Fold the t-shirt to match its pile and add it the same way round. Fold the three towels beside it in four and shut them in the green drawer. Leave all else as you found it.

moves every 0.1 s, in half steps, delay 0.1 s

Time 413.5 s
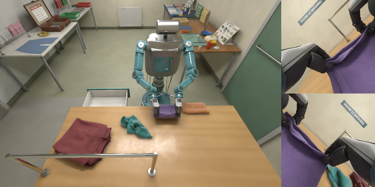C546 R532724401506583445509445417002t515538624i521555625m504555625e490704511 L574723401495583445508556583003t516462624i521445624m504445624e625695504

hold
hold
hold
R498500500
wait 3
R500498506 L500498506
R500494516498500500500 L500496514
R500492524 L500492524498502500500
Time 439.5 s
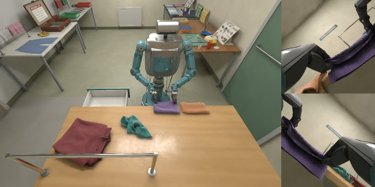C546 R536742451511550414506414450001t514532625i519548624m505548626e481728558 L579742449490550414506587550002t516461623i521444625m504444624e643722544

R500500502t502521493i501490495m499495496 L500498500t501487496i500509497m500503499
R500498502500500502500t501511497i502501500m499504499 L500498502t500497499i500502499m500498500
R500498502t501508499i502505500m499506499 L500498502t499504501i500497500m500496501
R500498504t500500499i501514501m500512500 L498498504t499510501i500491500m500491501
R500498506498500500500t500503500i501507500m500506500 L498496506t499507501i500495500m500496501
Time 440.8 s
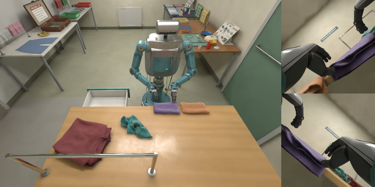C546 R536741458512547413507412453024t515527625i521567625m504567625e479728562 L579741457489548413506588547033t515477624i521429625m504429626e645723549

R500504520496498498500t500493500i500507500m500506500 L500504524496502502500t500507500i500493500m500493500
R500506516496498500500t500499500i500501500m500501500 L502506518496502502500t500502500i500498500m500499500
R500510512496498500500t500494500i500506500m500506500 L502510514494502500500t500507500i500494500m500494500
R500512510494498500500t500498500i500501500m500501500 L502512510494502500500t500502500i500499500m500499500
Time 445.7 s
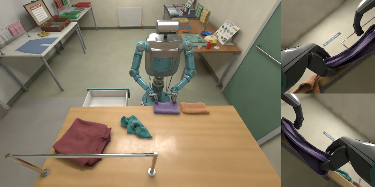C546 R536745449517534408507406466040t515519625i521573626m504574626e479726549 L578745449484534407506594534040t515481625i521427626m504426626e640722542

Rt500504499i500496499m500498499 Lt500492499i500505499m500503499
Rt500502500m500497500 Lt500495500i500504500m500505500
R498500502t500502500i500499500m500499500 Lt500495499m500504500
Rt500507499i500496499m500497499 L500500502t500497499i500501500m500501500
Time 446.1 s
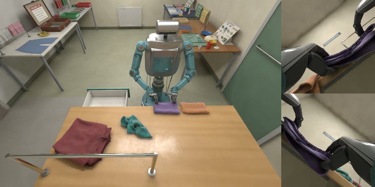C546 R536745449517534408507406466033t515522624i521569625m504571625e479726549 L578745449484534407506594534031t515476624i521431625m504430625e640722542

Rt501515496i500490498m500495498 Lt500488498i500506499m500503499
Rt501519495i500487497m500493498 Lt501483496i500510497m500505498
Rt501514496 Lt501486497i500509498
Rt501509498i500493499m500495500 Lt501486496i499510498m500506499
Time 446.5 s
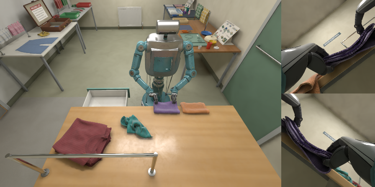C546 R536745449517534408507406466010t516537621i521559623m504565624e479726550 L578745450484534407506594533014t515465622i521437624m504435624e640722542

Rt500507499i500494499m500496500
Rt500508498i500493498m500495499 Lt502489497i499508498m500504500
R500500500500502500500i500493498m500495499 Lt502488496i500509497m500504499
Rt500506498i500494498 Lt502490497i500508498
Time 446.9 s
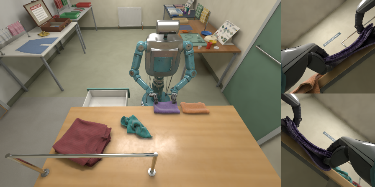C546 R536745449517534408506406466007t517538622i521559624m504561624e479726550 L578745450484534407506594533012t515464623i521438624m504438624e640722542

Rt500503499i500496499m500498500 L502500500t502492498i500507499
Rt499501500i500497500 Lt501494499i500505499m500502500
Rt499499501i500498500m500499500 Lt501495499i500504499
Rt499498501i500499500 Lt501496499i500503499
Rt499501500i500498499 Lt501495499i500504499
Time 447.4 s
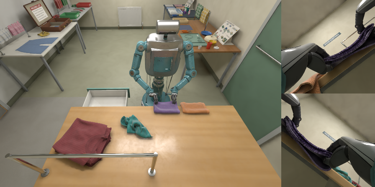C546 R536745449516534407506406466008t516536623i521558624m504560624e479726550 L578745450484534407506594534012t515465623i521439625m504439625e640722542

Rt500506498i499495498m501497499 Lt501490497i499508498m500504499
Rt500511497i499492498m501496499 Lt502484494i499511496m500505498
Rt501515495i499489496m500494498 Lt502482494i499512496m500506498
Li499512496
Rt501515494i500489496m500494498
Lt502483494m501506498
Lt502482494i500513496
Rt501515494i499489496
Rt501516494 Lm500506498
Ri499488496m500494498 Lt502482493i499513495m500507497
Lt502481493i499514495
hold
Rt501517494 L500498500502498500500
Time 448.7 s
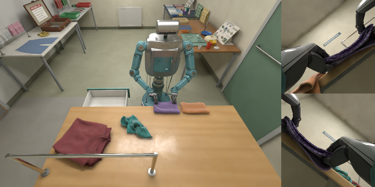C546 R536745449516534407506406466005t517537623i522556625m504558624e479726550 L578745450484534407506594533010t515464624i521440625m504440625e640722542

R500492500504500500500 L500492500506498500500
R500482500510500502500m501494498e498504522 L500482500510500498500
R500472500516500504500i498488495 L500470500514500498500
R502464502520502504500 L500464500518498496500e522494508
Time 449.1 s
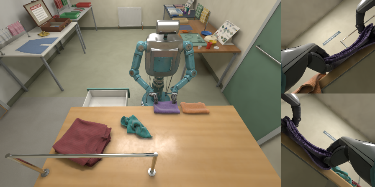C546 R536743449516539409507408462005t517537623i522556625m504558625e479726554 L578742450485539409506592539010t515464624i521440625m504440625e643722544

R500460502522502504500t501518493i498487495m500493497 L500460500522498496500e522494506
R498458502524500504500 L500456500524498496500
R498454502522500504500 L500456502524498496500m500507498
R500454504522502504500 L500456504524500496500
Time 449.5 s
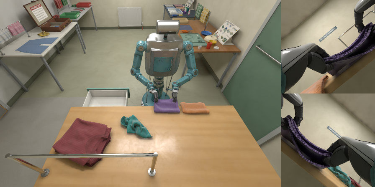C546 R536736450514553416509415448005t516537623i520556625m504557625e482728560 L578735450487552416507585552010t515465624i521440625m504440624e646721545

R500458504524502504500 L500458504524500496500
R502462506526500504500 L500460506526500496500t502479492
R502460512526498504500 L500458510526500496500
R502458518526500504500 L500456516526500496500
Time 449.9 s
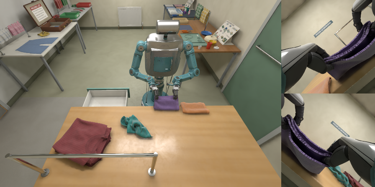C546 R536726451512566426510425434005t516536624i520556625m504557624e477726554 L578726451489567427509574566009t515465624i521441625m504442625e648719542

R502456524526500504500 L500456522526500496500
R504458528526500504500e494484454 L502458526526500496500e502480464
R504462530526500506500 L502462530526500496500i499513496
R502468530526500506500 L502466532526500496500
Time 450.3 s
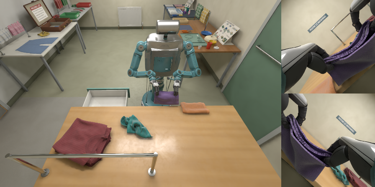C546 R537717456510579440513439422005t516536624i520555625m504556624e474723545 L578717456491580441511560579009t515466624i521441625m504442624e649715535

R502476532526500504500 L502474532526500496500m501506498
R504484532526500504500 L502484532526500496500t502477492
R504490532526500504500 L502492534524500494500
R504496534526500504500 L502496534524500494500i499512495m500506498
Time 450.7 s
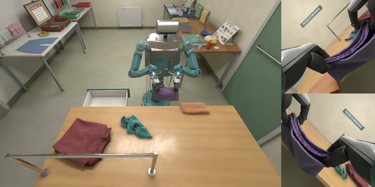C546 R537712465507591458515458411005t516536624i520555624m504556624e479721536 L579712465494591459513541590009t515467625i521443625m505443624e646713528

R502500536526500504500 L502500534526500496500t502476491
R504502536526500504500 L502502536526500496500i499512495
R504506538526500504500 L504504538526498496500
R504508540524500504500 L504506540526498496500i499512496
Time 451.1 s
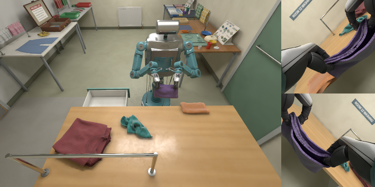C546 R538713474504597476517476404004t516536624i520555624m504556624e484720533 L580713474497597476514524596009t515467625i521444624m504444624e643713525

R504508538522500504500 L504510540524500496500e488498492
R504510536522500504500e514496488 L504510536520500498500
R504512528518500504500e494488480 L504510528516500498500t502475491
R502510520512500502500e480482476 L502510520512500498500
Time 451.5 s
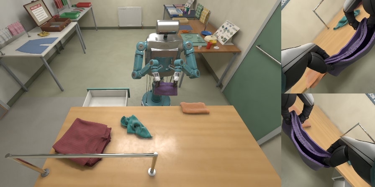C546 R539715482502600492517492402004t516536624i520555624m504556624e486720530 L580715482498600492514508599009t515467625i521444625m504444624e641713525

R500506510e484486486 L500506510508500498500m500505498
hold
hold
L500500500
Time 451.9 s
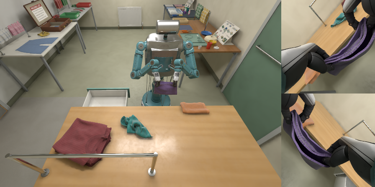C546 R539716484501600496517496402004t516536624i520554624m504556624e484718529 L581716484499600497514503599009t515468625i521444625m504444624e640713525

hold
hold
hold
hold
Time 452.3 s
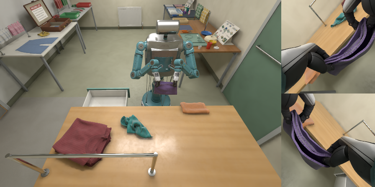C546 R539716484501600496517496402004t516536624i520554624m504556624e484718529 L581716484499600497514503599009t515468625i521444625m504444624e640713525

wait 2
B500499500
B500496500
B499490500
B498482500
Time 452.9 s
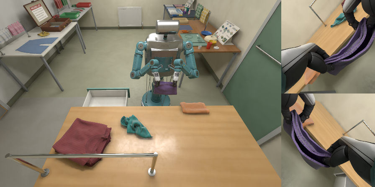C546 R538716484501600496517496402004t516536624i520554624m504556624e483718529 L580716484499600497514504599009t515468625i521444625m504444624e639713525

B497475500
B497469500
B496464500
B496458500
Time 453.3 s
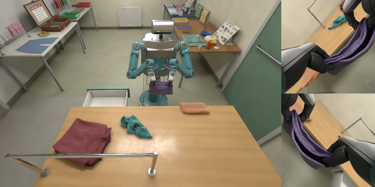C546 R524716486501600496517496402004t516536624i520554624m504556624e469718530 L565716486499600497514503599009t515468625i521444625m504444624e625713526

B495452500
B494447500
B494443500
B494440501
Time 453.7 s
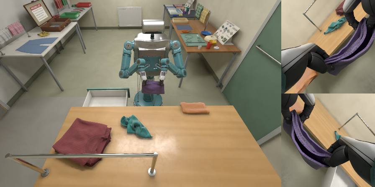C546 R504716488501600496517496402004t516536624i520554624m504556624e452718532 L545716488499600497514503599009t515468625i521444625m504444624e608713528

B494437501
B493434500
B493432500
B493431500
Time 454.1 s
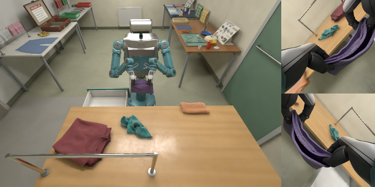C546 R475716490501600496517496402004t516536624i520554624m504556624e424718534 L517716491499600497514503599009t515468625i521444625m504444624e580713531

B493430500
B493430500
B493431500
B493433500
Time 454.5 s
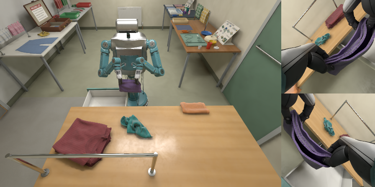C546 R440716494501600496517496402004t516536624i520554624m504556624e385718538 L481716494499600497514504599009t515468625i521444625m504444624e541713534

B493435500
B493438500
B494441500
B495445500
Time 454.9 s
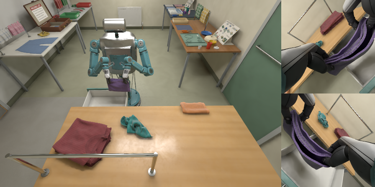C546 R411716497501600496517496402004t516536624i520554624m504556624e356718541 L453716497499600496514504599009t515468625i521444625m504444624e513713537

B495449501
R500500500502500502500 B495454501
B496460500
B497466500
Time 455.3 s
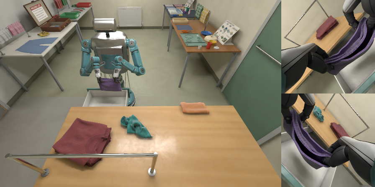C546 R390716498500600496517496402004t516536624i520554624m504556624e336718542 L432716499500600496514504599009t515468625i521444625m504444624e492713539

B497472500
B497479500
B498486500
B499492500
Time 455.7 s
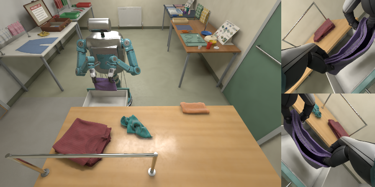C546 R381716499501600496517496402004t516536624i520554624m504556624e327718543 L423716500500600497514504599009t515468625i521444625m504444624e483713540

hold
hold
hold
hold
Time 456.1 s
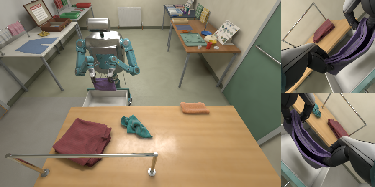C546 R380716499500600496517496402004t516536624i520554624m504556624e325718543 L422716500499600497514504599009t515468625i521444625m504444624e481713540

hold
hold
hold
hold
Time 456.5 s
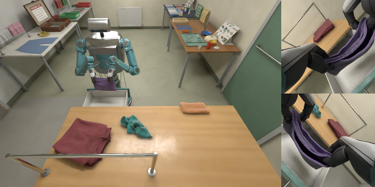C546 R380716499500600496517496402004t516536624i520554624m504556624e325718543 L422716500499600497514504599009t515468625i521444625m504444624e481713540

hold
hold
hold
hold
hold
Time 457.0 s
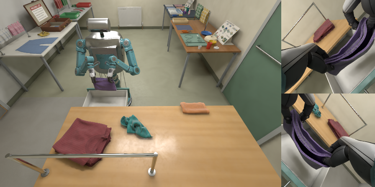C546 R380716499500600496517496402004t516536624i520554624m504556624e325718543 L422716500499600497514504599009t515468625i521444625m504444624e481713540

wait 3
R500508504 L500508504
R500516506 L502516506502500500500
R502524510502500500500 L502524510
R502528512504500500500 L502530510502500500500
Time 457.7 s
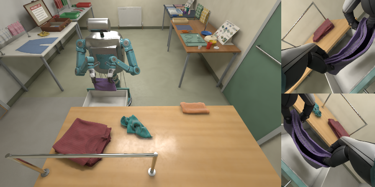C546 R380718500500600496517496402004t516536624i520554624m504556624e324719545 L422717500499600497514503599009t515468625i521444625m504444624e482714542

R502534512 L504536512504500498500
R502538510502500500500 L504538512
R502540510504500502500 L502538510504500500500
R502538510 L502540508504500500500
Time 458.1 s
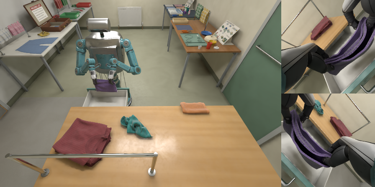C546 R380726503500600499517499402004t516536624i520554624m504555624e322721551 L422726503500600499514501599009t515468625i521444625m504444624e485717548

R502538508504502500500 L502540508
R500540508 L502540508504500500500
R500540506502500500500 L504540506
R500540504504500500500 L502540504504502498500
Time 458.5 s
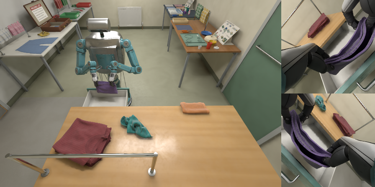C546 R381733505500600501516501401004t516535624i520554624m504555624e320723555 L423733505500600501514499599009t515468625i521444625m504444624e487718552

R502538502 L502540504
R500538502502500500500 L502538502502500500500
R500540502504500502500 L502540502504500500500
R500540502 L500540500e508500510
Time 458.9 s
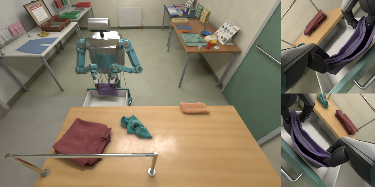C546 R381743505500600504517504401004t516535624i520554624m504555624e319724560 L423743506501600503515497599009t515468625i521444625m504444624e489719557

R500540498504500500500 L500540498506500500500
R500542498508500500500 L500540498508500498500
R498542496510502502500e498500498 L500542496508500498500
R498540492510500502500 L500542492510500498500
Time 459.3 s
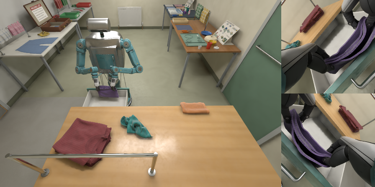C546 R381751505499600507516507402004t516535624i520554624m504555624e318724562 L423751506501600507515493599009t515468625i521444625m504445624e489720558

R500536488510500502500 L500538490510500500500
R500532486510500502500 L500530486510500500500
R500524478510500500500t501520492 L502524476510500498500
R500520466510500500500 L502518464512500498500
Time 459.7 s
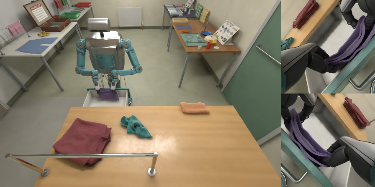C546 R381760503497599516516516403004t516535624i520554624m504555624e320724559 L423760503502599515515484598009t515468625i521444625m504445624e487720557

R500518458510500502500 L500518460512500498500
R500518458512500502500 L500518458512500498500
R500518460512500502500 L500520460512500498500
R498522462512500502500 L500522462512500498500
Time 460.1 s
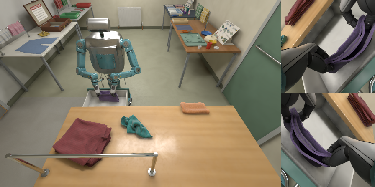C546 R381763496496597523516523404004t516535624i520554624m504555624e323723554 L423763496503597523515477596009t515468625i521444625m504445624e484719552

R500524464512500502500 L500524464512500498500
R500526466512500502500 L500524466512500498500
R500526468512500502500 L500526468512500498500
R500528470512500502500 L500528470512500498500
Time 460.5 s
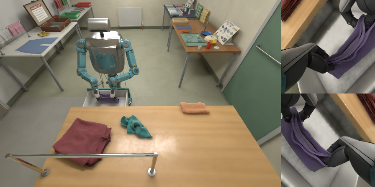C546 R381769488495594533515534407004t516535624i520554624m504555624e330720546 L423769488505594533514467593009t515468625i521445624m504445624e477717544

R500530470510500502500 L500530470510500498500
R500530470510500502500 L500530472510500498500
R498530472512500502500 L500530472512500498500
R500532474512500502500 L500532472512500498500
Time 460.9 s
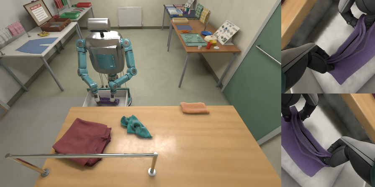C546 R381775482493591540515541410004t516535624i520554624m504555624e334718541 L423775482506591540514460590008t515468625i521445624m504445624e472715540

R500530476510500502500 L500530476510500498500
R498526478508500502500 L502526480508500498500m500505499
R500520482506500500500 L500520482506500498500
R500516488504500500500 L500516486506500498500t502474490
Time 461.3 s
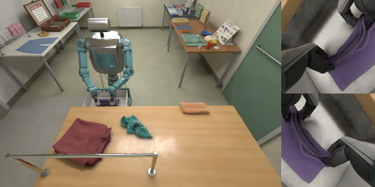C546 R381781477492588548514548414004t516535624i520554624m504555624e341713534 L423781477507588547514452587008t515468625i521445624m504445624e464712534

R498508494 L502508492t502473490i500512495
hold
hold
hold
